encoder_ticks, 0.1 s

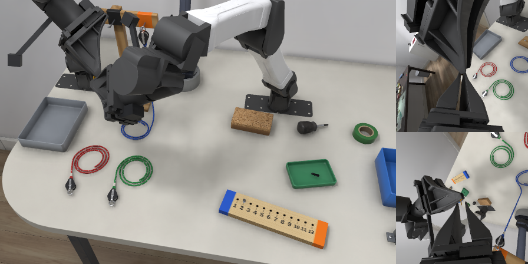R joints 24 -7 81 70 55 -109, 361 -99 307, 21 71 -67, -50 -51 -70, 15. L joints 33 33 47 63 41 77, 378 -91 295, -8 -84 -53, -50 50 -71, 5. Camera 895 204 767, -66 -12 -74, -17 99 0
2319,1965,2975,2845,2679,812,15,2422,2426,2585,2769,2519,2930,5

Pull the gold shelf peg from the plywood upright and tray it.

2315,1965,2973,2851,2678,810,15,2418,2426,2588,2769,2515,2924,0
